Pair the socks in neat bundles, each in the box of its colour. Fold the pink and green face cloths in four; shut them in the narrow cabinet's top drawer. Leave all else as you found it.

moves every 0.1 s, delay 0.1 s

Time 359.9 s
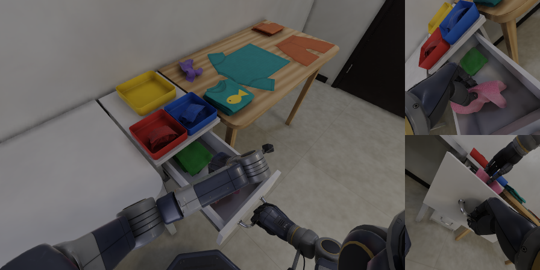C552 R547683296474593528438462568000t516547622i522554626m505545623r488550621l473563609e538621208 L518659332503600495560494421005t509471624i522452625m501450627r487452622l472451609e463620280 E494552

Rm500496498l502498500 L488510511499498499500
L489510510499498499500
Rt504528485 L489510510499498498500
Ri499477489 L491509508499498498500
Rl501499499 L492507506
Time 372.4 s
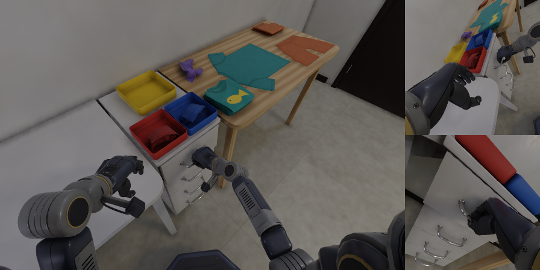C552 R493683356474593528438462568000t517546622i520554626m505545623r488551621l473563609e552634254 L453622307502599514487514402044t515483624i521424625m504424625r487423621l473421609e454632224 E494552

R497497503t503528484l498500500
R499497501l500499500
R501497499t502527484l502497500
R501497500
Rl501498500
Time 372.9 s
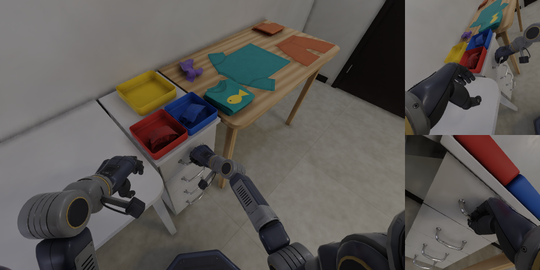C552 R491683358474593528437462568000t516547622i520555626m505545623r488551621l472564609e552634257 L453622307502599514487514402044t515483624i521424625m504424625r487423621l473421609e455632224 E494552

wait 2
R502496499t501514493i500488495m500498499r500498499
R502496498t500499500i500499500m500499500r500499500l499500500
Rt500499500i500501500m500502500r500502500l500502500
Rt500498500i499503500m500503500r500503500l500503500
Rt499497500i499503499m500505500r500504500l500504500
Rt498491501i500507500m500507500r500503499l500508500
